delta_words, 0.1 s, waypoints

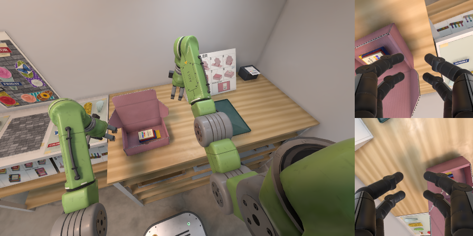R -2 475 563, -14 98 16, -12 14 -98, 32, tips 18 -24 147, 18 24 146, -18 24 147, -18 -24 146. L -321 540 353, -2 95 32, -99 -5 10, 32, tips 19 24 147, 18 -24 147, -18 -24 146, -18 24 147. Base. Head -19 50. Camera 1536, 0 77 64, 100 0 0

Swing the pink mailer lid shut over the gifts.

R left 31 up 29 away 58 tipaway 6 ccw 19 tipright 6t500499499i500500500m500499500r500500500 L right 37 down 54 near 9 tipaway 3 ccw 23 tipright 2 open 1t500501499i500500500m500500500r500500500 B500500500 E500500
